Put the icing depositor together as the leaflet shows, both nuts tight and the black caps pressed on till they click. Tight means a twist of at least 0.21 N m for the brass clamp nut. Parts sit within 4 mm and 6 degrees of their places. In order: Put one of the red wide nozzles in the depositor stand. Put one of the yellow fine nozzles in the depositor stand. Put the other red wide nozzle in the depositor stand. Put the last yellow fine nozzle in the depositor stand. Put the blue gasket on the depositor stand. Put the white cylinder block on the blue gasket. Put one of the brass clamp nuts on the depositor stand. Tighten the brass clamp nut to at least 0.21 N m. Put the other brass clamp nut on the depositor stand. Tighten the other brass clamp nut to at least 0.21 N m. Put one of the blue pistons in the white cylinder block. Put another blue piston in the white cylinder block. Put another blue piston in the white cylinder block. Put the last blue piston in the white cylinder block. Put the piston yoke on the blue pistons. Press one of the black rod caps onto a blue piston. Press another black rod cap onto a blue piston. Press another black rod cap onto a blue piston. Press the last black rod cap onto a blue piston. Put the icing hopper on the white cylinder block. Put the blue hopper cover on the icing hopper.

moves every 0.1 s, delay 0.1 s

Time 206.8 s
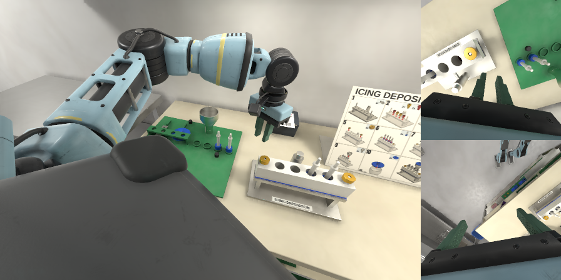C542 R608530218499600501433499575110e591491145 L539592352500600500444500583022e463531352 E548543

L462512530e465508502
L462512529
L463510529501499500505
L465511527
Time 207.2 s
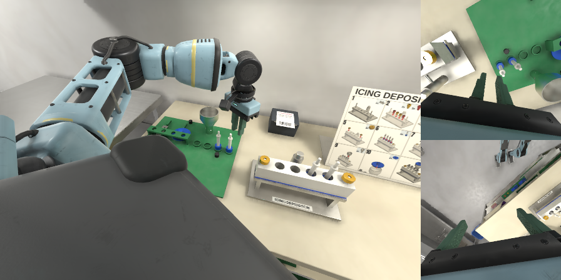C542 R608530219499600501433499575110e591491145 L520598367500600500443500582022e444536353 E548543

L469509524
L477506519500499500497
L485505513
L492503507
